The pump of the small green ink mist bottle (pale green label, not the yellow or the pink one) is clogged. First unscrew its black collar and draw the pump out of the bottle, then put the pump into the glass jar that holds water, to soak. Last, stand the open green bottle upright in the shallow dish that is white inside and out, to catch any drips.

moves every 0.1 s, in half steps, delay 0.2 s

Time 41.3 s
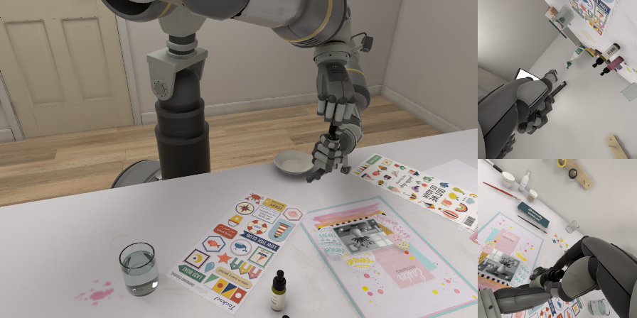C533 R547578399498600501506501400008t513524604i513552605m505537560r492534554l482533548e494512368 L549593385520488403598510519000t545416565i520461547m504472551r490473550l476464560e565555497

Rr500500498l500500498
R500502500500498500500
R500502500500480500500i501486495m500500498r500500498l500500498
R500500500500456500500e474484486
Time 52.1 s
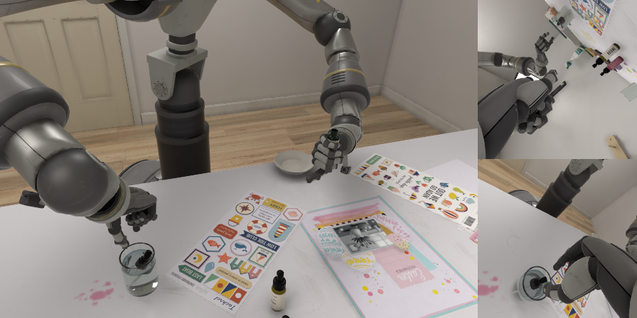C533 R457604356500600500524500597014t513521604i512558606m505536561r492534554l482533548e403518371 L549593385520488403598510519000t545416565i520461547m504472551r490473550l476464560e565555497

Rt500477501i504523500m498521536
Rt500474498i507525498m499544538r500500501l501500501
Rt500481497i505517497m501549524
Ri504508498m502531507
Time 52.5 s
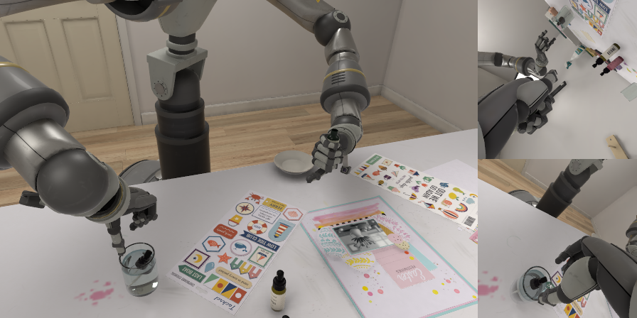C533 R457604356500600500524500597045t512504606i515577607m504546590r492534555l482533549e403518371 L549593385520488403598510519000t545416565i520461547m504472551r490473550l476464560e565555497

Rm501515500l500500501
hold
Rm500503500
R500496500t500501500i500495501m500498500
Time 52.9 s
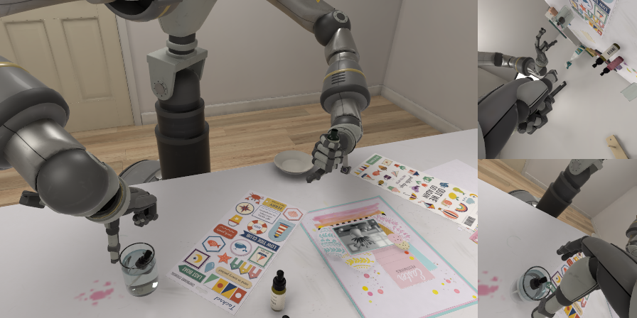C533 R457604356500600500524500597081t512490603i520589604m505587605r492534556l482533550e403518371 L549593385520488403598510519000t545416565i520461547m504472551r490473550l476464560e565555497

R504478501500502500500t500504501i500491501m500494500e495492505
R511458506500504500500t500508501i500489501m500491500
R536448518500510500500t500510501i500490500m500490500
R564448530500516500500t500511500i500490500m500489500
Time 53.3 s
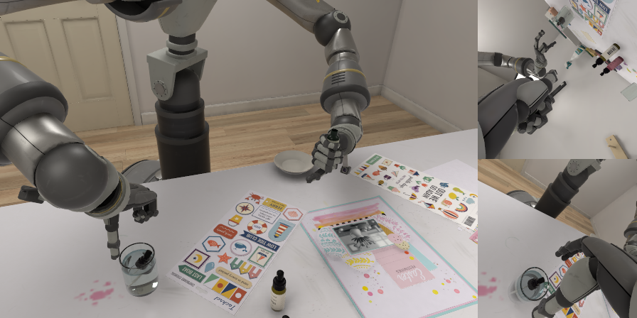C533 R458601356500600500525500597079t513492604i520582605m505585605r492534556l482533550e402517371 L549593385520488403598510519000t545416565i520461547m504472551r490473550l476464560e565555497

R579456537500520500500t500511500i500489500m500489500
R587462540500522500500t500511500i500489500m500489500
R589464542500522500500t500511500i500489500m500489500
R587464542500522500500t500511500i500495500m500489500
